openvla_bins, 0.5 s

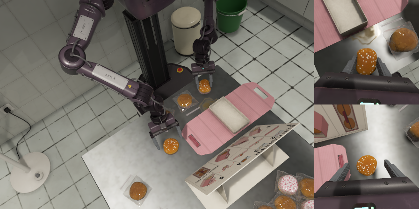R 53 162 1163, 33 80 50, -90 43 -10, 100. L 241 -100 1344, 16 83 54, -99 12 11, 55. Base. Camera 1159, -15 -51 -84

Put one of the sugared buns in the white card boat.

128 128 128 128 128 128 231 127 124 121 128 128 128 126 128 128 128
